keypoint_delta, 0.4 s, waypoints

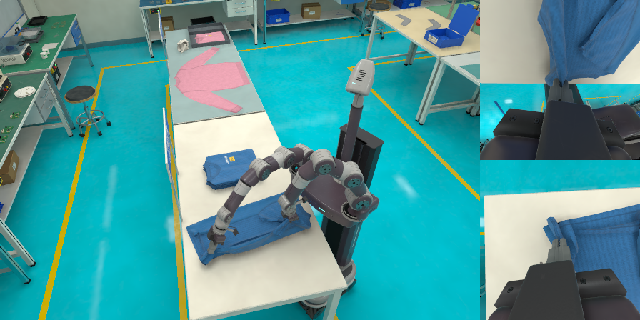R -211 1457 980, -38 88 -29, -41 13 90, 3. L 215 1393 1121, 24 92 32, -26 -26 93, 4. Base. Camera 1536, -3 66 75, 100 4 0

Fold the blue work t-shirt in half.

R481513530509504499508506508 L483511535496487524496489535 B500500500
